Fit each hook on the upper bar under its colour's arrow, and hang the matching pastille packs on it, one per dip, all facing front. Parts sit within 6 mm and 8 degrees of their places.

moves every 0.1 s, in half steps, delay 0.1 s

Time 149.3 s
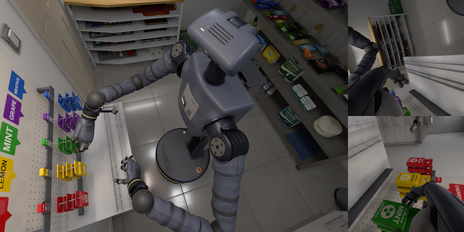C562 R409680309431570479530501405057t515508624i524581626m507581625r490543556l478542551e464683402 L459687279420558514470481407072t515497624i524410625m507410625r490459566l479461559e558671222

R524494507r500498507l501498505
R538492513r500500504l501500503e514512509
R557490520r500500504l500500503e520518517
R571490528r500500502l500500502e523520526
R581494536r500500502e527522533
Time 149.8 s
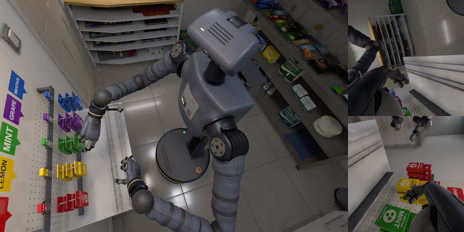C562 R419678312431569479530500405072t515503624i524590625m506590625r490541563l478540557e468687406 L459687279420558514470481407072t515497624i524410625m507410625r490459566l479461559e558671222

R579496537l500500501e528520534 L500498500
R564496530r500499501l501500501e523514526
R542498520r500499501e514508514
R523498509r500499501
Rl500499501
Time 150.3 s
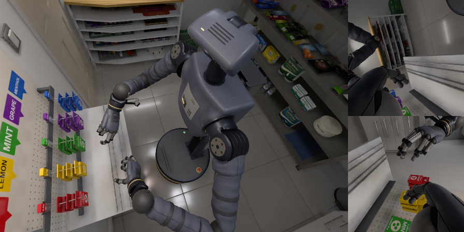C562 R436677320431569479530500404072t515503624i524590625m506590625r490540565l479540559e473690412 L459687279420558514470481407072t515497624i524410625m507410625r490459566l479461559e558671222

hold
hold
hold
hold
hold
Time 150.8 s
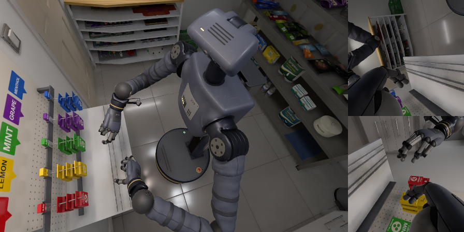C562 R436677320431570479530501404072t515503624i524590625m506590625r490540566l479539560e473690412 L459687279420558514470481407072t515497624i524410625m507410625r490459566l479461559e558671222

hold
hold
hold
hold
hold
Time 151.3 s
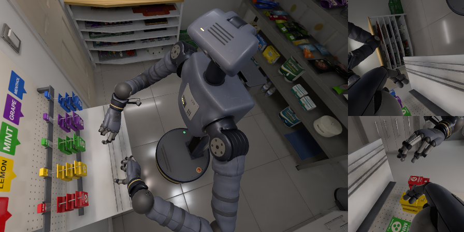C562 R436677320431570479530501404072t515503624i524590625m506590625r490540566l479539560e473690412 L459687279420558514470481407072t515497624i524410625m507410625r490459566l479461559e558671222

done
